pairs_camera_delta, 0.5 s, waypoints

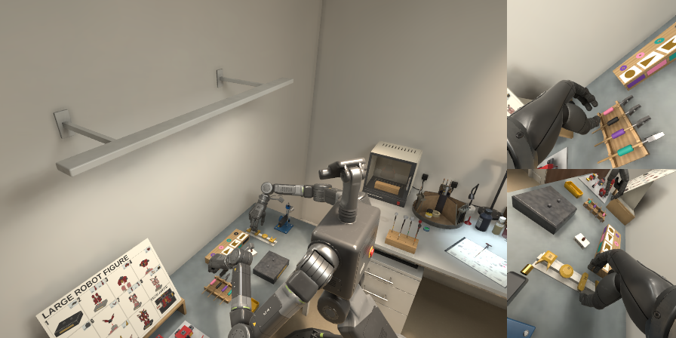R 29 326 1762, -2 89 46, -57 37 -73, 53, tips 15 13 124, 24 81 126, 6 81 125, -10 40 66, -22 39 60. L -158 464 1405, -17 82 55, 81 44 -40, 18, tips 15 -30 124, 24 -63 125, 6 -63 125, -10 -40 66, -22 -39 60. Base. Camera 1961, 0 -87 -48

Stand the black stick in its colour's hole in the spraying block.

R: position x=+0 y=+0 z=+0 grip=+1 thumb thumb_x=+0 thumb_y=+0 thumb_z=+0 index index_x=+0 index_y=+0 index_z=+0 middle middle_x=+0 middle_y=+0 middle_z=+0 ring ring_x=+0 ring_y=+0 ring_z=+0 little little_x=+1 little_y=+0 little_z=+0 | L: position x=-10 y=+45 z=+22 rotation rx=-4.0 ry=-0.4 rz=-2.0 grip=-1 thumb thumb_x=+0 thumb_y=-1 thumb_z=+0 index index_x=+0 index_y=+0 index_z=+0 middle middle_x=+0 middle_y=+1 middle_z=+0 ring ring_x=+0 ring_y=+0 ring_z=+0 little little_x=+0 little_y=+0 little_z=-1 | base forward=+0 left=+0 turn_left=+0.0
